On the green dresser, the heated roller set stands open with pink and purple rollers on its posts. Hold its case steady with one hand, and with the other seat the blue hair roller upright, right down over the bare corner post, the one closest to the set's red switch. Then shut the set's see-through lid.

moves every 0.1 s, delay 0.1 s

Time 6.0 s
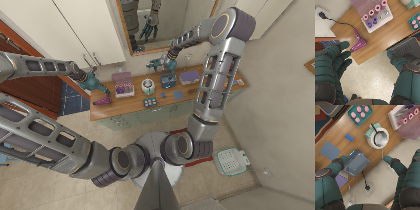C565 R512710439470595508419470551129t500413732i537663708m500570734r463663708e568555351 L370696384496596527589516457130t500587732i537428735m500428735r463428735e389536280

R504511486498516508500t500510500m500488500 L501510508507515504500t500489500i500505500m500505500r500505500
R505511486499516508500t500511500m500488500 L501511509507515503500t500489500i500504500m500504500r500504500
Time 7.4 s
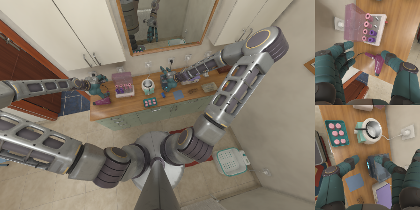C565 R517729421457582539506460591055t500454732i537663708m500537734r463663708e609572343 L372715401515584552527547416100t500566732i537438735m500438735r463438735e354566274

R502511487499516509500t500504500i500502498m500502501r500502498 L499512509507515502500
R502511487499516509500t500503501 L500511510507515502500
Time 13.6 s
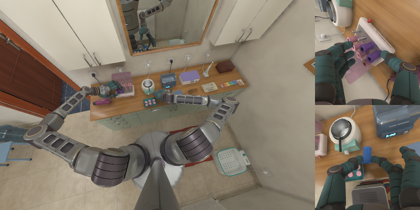C565 R506755410482579559598522501028t500469731i537624732m500525734r463625732e629676334 L383758420550571549449570451099t500565732i537438735m500438735r463438735e335652274

R479486500493513511500
R480486500494513511500
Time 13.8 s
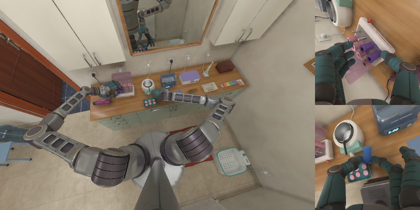C565 R502752410481580557596528492028t500469731i537624732m500525734r463625732e628679335 L383758420550571549449570451099t500565732i537438735m500438735r463438735e335652274

R479486500494513511500
R479485499494512511500e480520506
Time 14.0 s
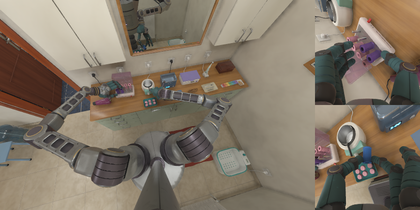C565 R497749410480582553590537478028t500469731i537624732m500525734r463624732e622684337 L383758420550571549449570451099t500565732i537438735m500438735r463438735e335652274

R480485499493513511500e480521505
R480486499493513511500e479520505
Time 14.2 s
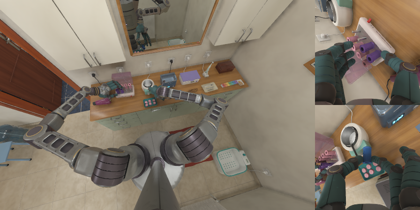C565 R492746409478583551584542467028t500469731i537624732m500525734r463624732e618689338 L383758420550571549449570451099t500565732i537438735m500438735r463438735e335652274

R480486500493513511500e483506511
R480486500494513511500e487495515
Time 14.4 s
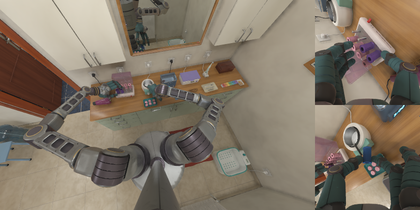C565 R488744409476584548577547456028t500469731i537624732m500525734r463624732e614691341 L383758420550571549449570451099t500565732i537438735m500438735r463438735e335652274

R480485500494512510500e486498513
R481486499493512511500e488495513
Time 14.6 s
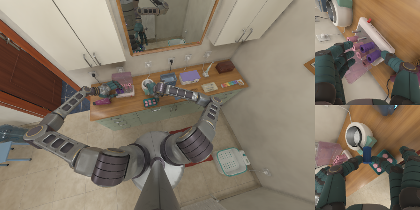C565 R483741409474585546568550446028t500469731i537624732m500525734r463624732e611690344 L383758420550571549449570451099t500565732i537438735m500438735r463438735e335652274

R480486499493512511500e489496512
R480488501494512511500e488499510
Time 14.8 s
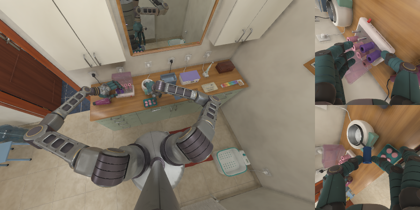C565 R480739409472585544561551439028t500469731i537624732m500525734r463624732e610689345 L383758420550571549449570451099t500565732i537438735m500438735r463438735e335652274

R480489502494512511500e489495511 Lt500507501
R479493502493513511500e488500509
